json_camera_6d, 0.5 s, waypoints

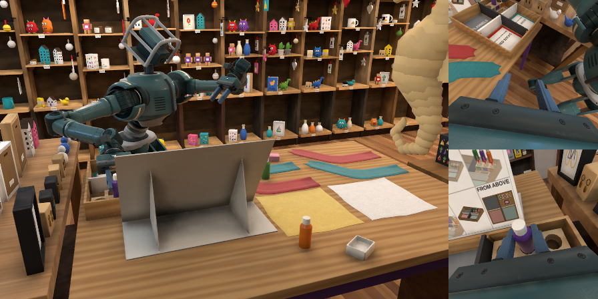R -334 114 1121, 28 72 -63, -95 12 -29, 31. L -35 -228 1627, -59 78 -22, -62 -26 74, 50. Base. Camera 560, -1 -94 -33
{"right": {"position": [-0.334, 0.114, 1.121], "rotation": [0.132, -0.682, -0.719, -0.951, 0.118, -0.286], "gripper": 0.031}, "left": {"position": [-0.035, -0.228, 1.627], "rotation": [-0.518, -0.572, -0.636, -0.623, -0.256, 0.739], "gripper": 0.050}, "base": [0.000, 0.000, 0.000]}

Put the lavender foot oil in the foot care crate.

{"right": {"position": [-0.334, 0.122, 1.124], "rotation": [0.133, -0.682, -0.719, -0.951, 0.117, -0.287], "gripper": 0.025}, "left": {"position": [-0.035, -0.228, 1.628], "rotation": [-0.518, -0.572, -0.636, -0.623, -0.256, 0.739], "gripper": 0.050}, "base": [0.000, 0.000, 0.000]}
